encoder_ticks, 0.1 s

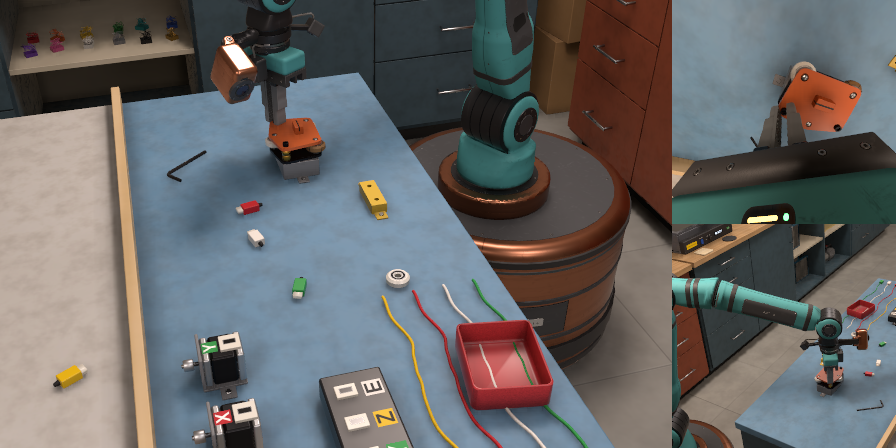R joints 9 5 103 1 72 -5, 693 -91 72, 0 0 -100, 8 100 0, 9. Camera 1588 763 698, -64 -52 -57, -62 78 -2
2149,2104,3223,2054,2862,1996,9

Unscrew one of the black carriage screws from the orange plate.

2150,2104,3223,2053,2863,1973,0
